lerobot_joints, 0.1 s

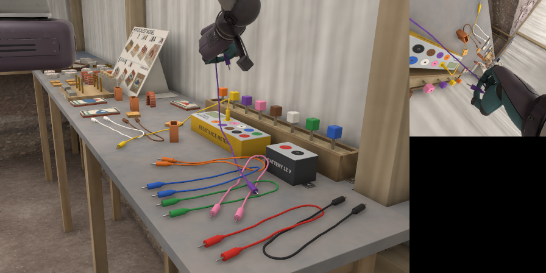R joints 51 57 41 106 -140 -44 -48, 536 53 235, 75 57 -33, -66 66 -36, 0, tips 19 36 106, 19 56 108, 6 45 62, -10 43 55, -22 42 50. Torso joints 869. Base. Camera 28 -824 352, 43 85 -31, 89 -45 1
{"j1.pos": 50.8, "j2.pos": 57.4, "j3.pos": 41.2, "j4.pos": 105.8, "j5.pos": -140.1, "j6.pos": -44.1, "j7.pos": -48.5, "grip.pos": 0, "thumb_x.pos": 19.3, "thumb_y.pos": 35.9, "thumb_z.pos": 106.1, "index_x.pos": 18.5, "index_y.pos": 56.1, "index_z.pos": 108.1, "middle_x.pos": 6.4, "middle_y.pos": 45.1, "middle_z.pos": 62.1, "ring_x.pos": -9.9, "ring_y.pos": 43.4, "ring_z.pos": 55.4, "little_x.pos": -21.9, "little_y.pos": 42.3, "little_z.pos": 50.2, "t1.pos": 868.8, "forward.pos": 0.0, "left.pos": 0.0, "turn_left.pos": 0.0}

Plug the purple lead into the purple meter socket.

{"j1.pos": 44.4, "j2.pos": 62.8, "j3.pos": 35.9, "j4.pos": 101.8, "j5.pos": -135.6, "j6.pos": -44.4, "j7.pos": -34.1, "grip.pos": 0, "thumb_x.pos": 19.3, "thumb_y.pos": 44.2, "thumb_z.pos": 101.9, "index_x.pos": 20.5, "index_y.pos": 47.0, "index_z.pos": 102.0, "middle_x.pos": 6.5, "middle_y.pos": 45.1, "middle_z.pos": 61.3, "ring_x.pos": -10.8, "ring_y.pos": 43.5, "ring_z.pos": 54.6, "little_x.pos": -21.4, "little_y.pos": 42.3, "little_z.pos": 49.8, "t1.pos": 869.2, "forward.pos": -0.1, "left.pos": 0.1, "turn_left.pos": 0.0}
